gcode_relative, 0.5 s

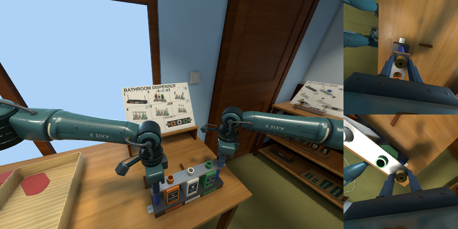R 442 -251 151, 1 -1 -100, 93 -38 1, 36. L 370 22 151, 0 -1 -100, 98 22 0, 36. Base. Camera 120 -10 546, 88 -9 -46, -11 -99 0

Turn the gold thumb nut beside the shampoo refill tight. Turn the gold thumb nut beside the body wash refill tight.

T1 G91 G1 X0.0 Y-0.1 Z0.0 A0.0 B0.4 C58.6 S36.5
T2 G91 G1 X-0.4 Y0.2 Z0.4 A0.3 B0.6 C55.9 S36.5
